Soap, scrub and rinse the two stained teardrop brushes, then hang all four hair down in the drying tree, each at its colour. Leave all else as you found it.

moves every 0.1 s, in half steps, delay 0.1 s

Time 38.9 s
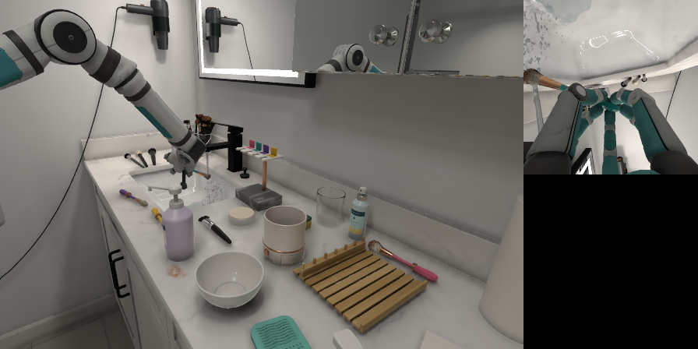C520 R421587511460545580443420517023t500479645i513494645m514518645r490511646l480494645e395486410

R521482466492510503500
R539472443486518506500
R553462423480526510500t500509496i490512492m493490494r515492491l511493495
R564458409477532511500t500510495i488513491m492488493r517490489l513494494
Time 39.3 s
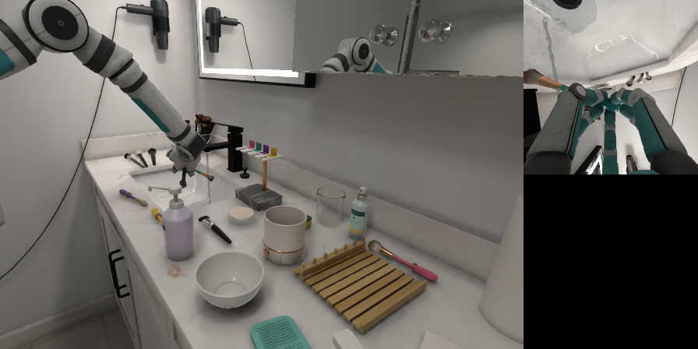C520 R429582500468552579450420532023t500479645i513494645m514518645r490511645l480494645e395477403

R568456402477534511500t500512493i486513489m491486491r518488487l516494492
R570458401476538513500i485514489m490486491r519488487
R572460402476540513500
R574460402477542511500i486514490l517494492
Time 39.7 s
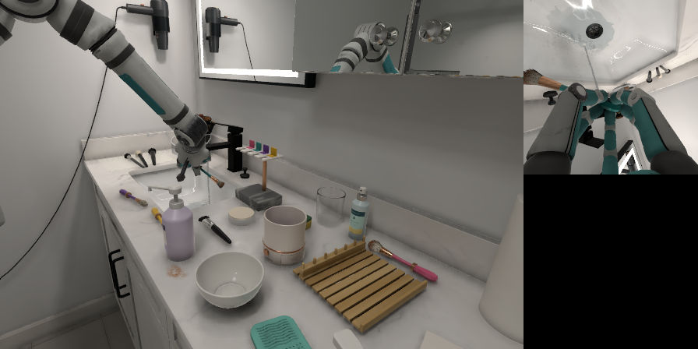C520 R445574479484563576470423557023t500479645i513494645m514517645r491511645l480495645e392465390

R574464402475544510500
R575468401476544508500
R573476409479540503500
R563490424480532499500t500511494i487514490m489485490r519488486l517493492
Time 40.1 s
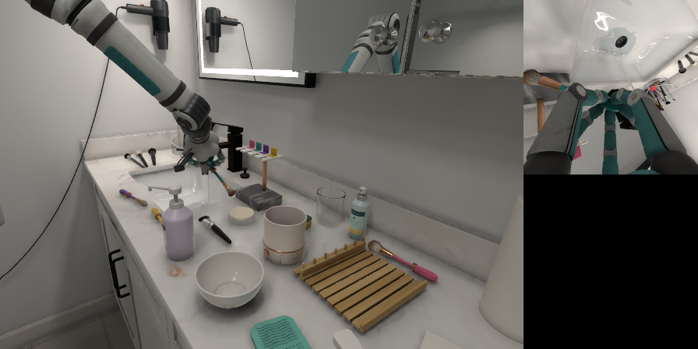C520 R461568458503574567495433574022t500480644i513494645m514518645r491511645l480495645e388458380

R547506445486522498500
R526518468492510498500
R509522486496504498500t500510495i489514491m490486491r518489487l515492493
R502512496498502499500t500507497i492511493m493490494r514492491l510493495
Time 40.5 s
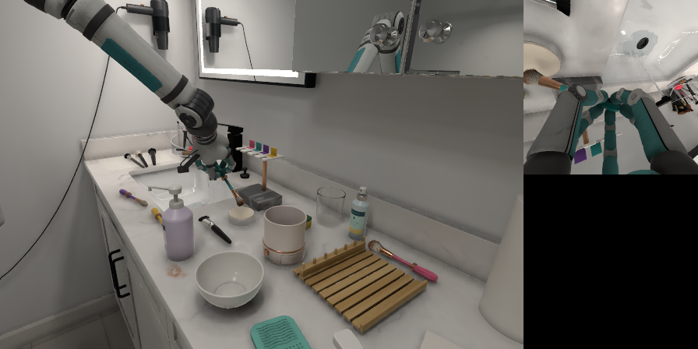C520 R469571450510579561502438579022t500479645i513494645m513517645r490511645l480494645e390458378

hold
Ri490512492
hold
R496502498
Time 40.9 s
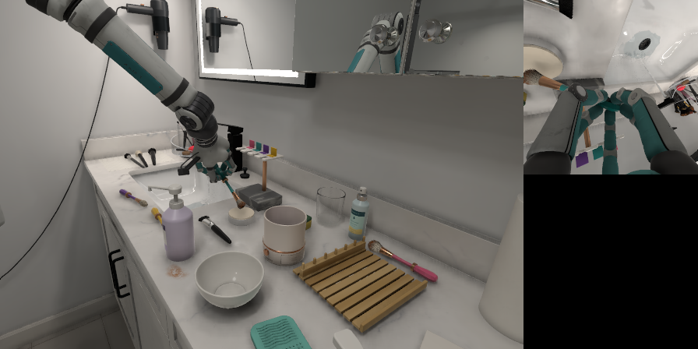C520 R469572450511579561503439579023t500479645i514494645m514517645r490511645l480494645e390459378

R497512496
R498518495
R498520495
R500516500
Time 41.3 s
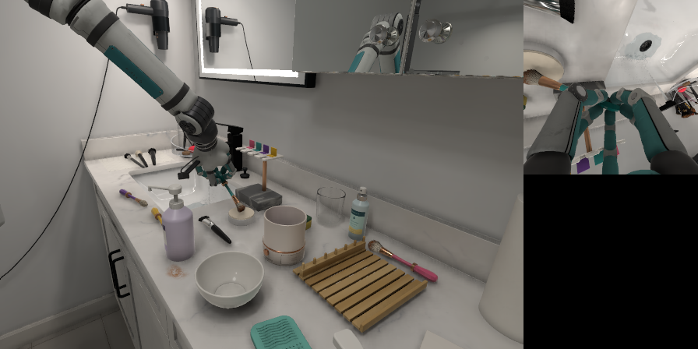C520 R468575450511579561503439579023t500479645i514494645m514517645r490511645l480494645e391460379

R503510512
R500506518l511493496
R489502510i490511493r514493492
R478498494
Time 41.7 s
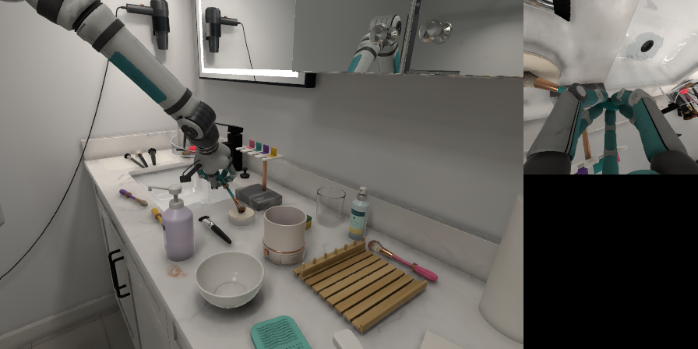C520 R468578453511579560503439579015t500480645i511500643m510513642r497510643l479493646e392461380

R480496481t500506497i492499495m497497498r502492496l512504493
R490496475
R503498475
R514498480
